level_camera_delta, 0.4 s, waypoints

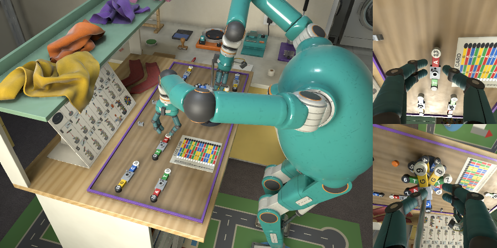R 124 734 1069, -20 98 -1, -2 -1 -100, 29, tips 0 -23 145, 12 22 147, -12 22 146. L -80 865 945, -8 100 -6, 92 5 -38, 29, tips 0 24 146, 12 -22 147, -12 -23 147. Base. Camera 930, 0 66 75, 100 0 0

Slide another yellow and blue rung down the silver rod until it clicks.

R494522498502499503501t500499500i500501500m500500500 L500500500500500500499t500501500i500499500m500500500 B500500500
